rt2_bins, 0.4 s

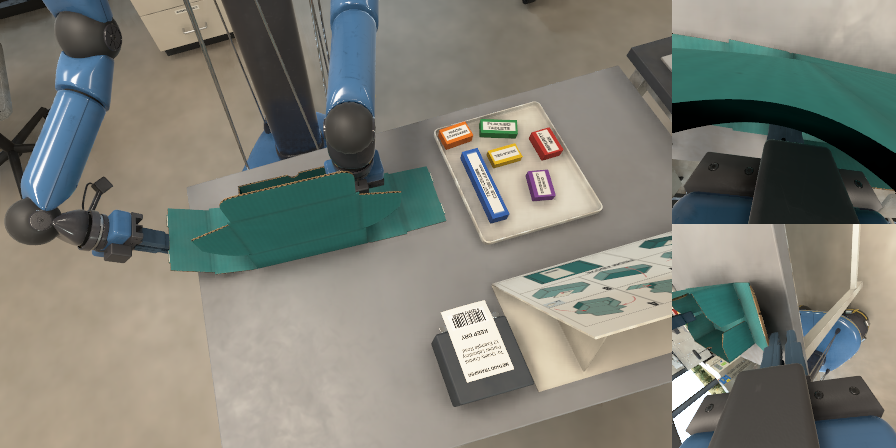R 469 -253 58, -1 61 -79, 2 -79 -61, 9. L 461 119 55, 0 0 -100, 2 -100 0, 2. Base. Camera 862 73 805, -43 0 -90, 19 98 -10

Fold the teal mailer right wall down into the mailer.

0 127 161 170 128 128 128 78 128 128 128 128 128 128 255 128 128 128
